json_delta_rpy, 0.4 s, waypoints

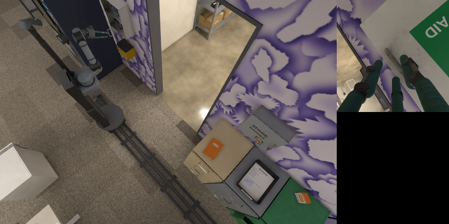R 485 363 285, 88 -5 -47, 6 100 -1, 39. Base. Camera 220 -1305 1760, 21 32 -92, 84 -54 1

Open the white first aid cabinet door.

{"arm": {"position": {"x": 27.5, "y": 0.1, "z": -7.6}, "rotation": {"roll": 0.0, "pitch": 0.0, "yaw": 0.5}, "grip": 0.27}, "base": {"forward": 0.0, "left": -0.1, "turn_left": 0.0}}
